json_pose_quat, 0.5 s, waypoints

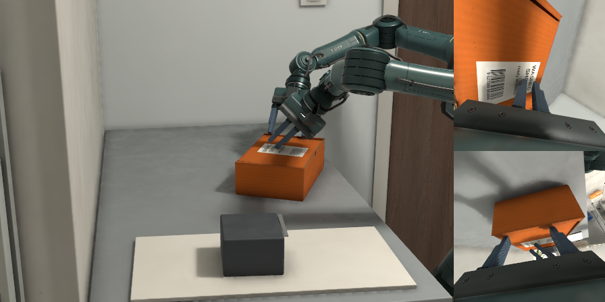R 543 -90 97, 10 66 -74, -99 13 -3, 80. L 557 20 103, 68 -8 -73, 72 -9 68, 12. Base. Camera 316 1696 600, 20 -93 -30, -98 -21 -1
{"right": {"position": [0.543, -0.090, 0.097], "rotation": [0.278, -0.620, 0.697, 0.229], "gripper": 0.080}, "left": {"position": [0.557, 0.020, 0.103], "rotation": [0.276, 0.696, 0.617, 0.243], "gripper": 0.012}, "base": [0.000, 0.000, 0.000]}

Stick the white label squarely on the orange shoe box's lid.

{"right": {"position": [0.544, -0.090, 0.086], "rotation": [0.271, -0.616, 0.704, 0.228]}, "left": {"position": [0.497, 0.027, 0.097], "rotation": [0.271, 0.698, 0.619, 0.239], "gripper": 0.013}}
